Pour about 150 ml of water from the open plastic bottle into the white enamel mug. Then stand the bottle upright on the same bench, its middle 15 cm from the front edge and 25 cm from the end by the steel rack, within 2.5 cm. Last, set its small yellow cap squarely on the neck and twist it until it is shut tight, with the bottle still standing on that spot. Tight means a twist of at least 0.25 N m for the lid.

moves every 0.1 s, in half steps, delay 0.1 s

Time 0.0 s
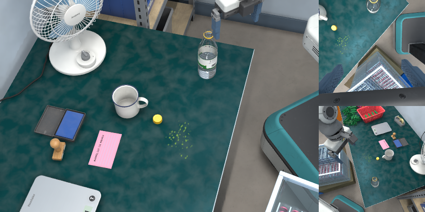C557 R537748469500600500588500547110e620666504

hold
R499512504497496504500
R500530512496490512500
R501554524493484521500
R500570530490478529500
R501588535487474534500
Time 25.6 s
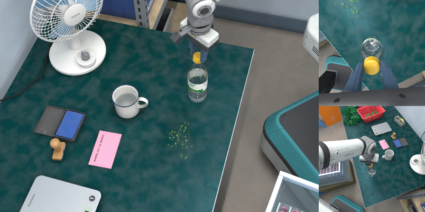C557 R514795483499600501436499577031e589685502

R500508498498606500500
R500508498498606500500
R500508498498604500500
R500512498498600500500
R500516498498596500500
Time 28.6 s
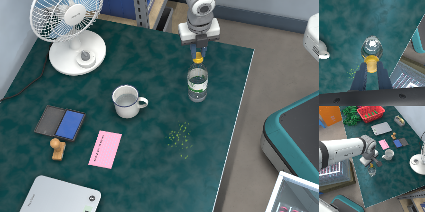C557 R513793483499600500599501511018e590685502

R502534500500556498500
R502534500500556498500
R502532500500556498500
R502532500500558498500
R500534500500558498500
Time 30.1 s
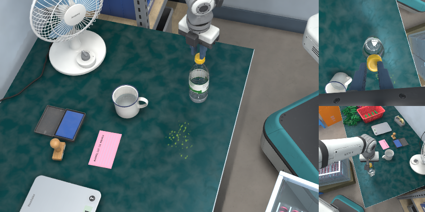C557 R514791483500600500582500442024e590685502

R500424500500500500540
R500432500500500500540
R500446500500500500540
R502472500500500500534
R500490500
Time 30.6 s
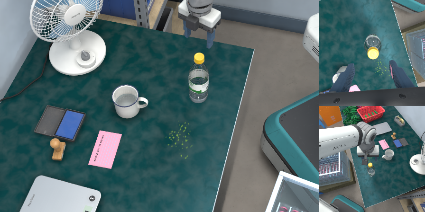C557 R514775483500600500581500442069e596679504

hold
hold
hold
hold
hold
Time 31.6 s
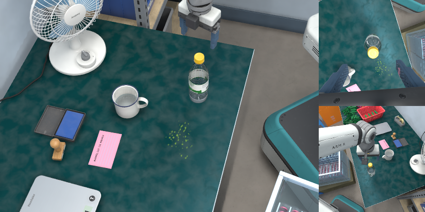C557 R514774483500600500581500442090e596679504

hold
hold
hold
hold
hold
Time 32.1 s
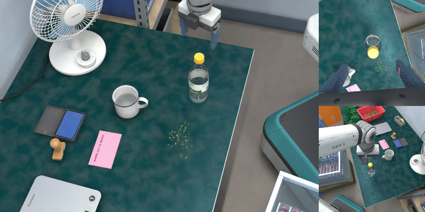C557 R514774483500600500581500442090e596679504

done
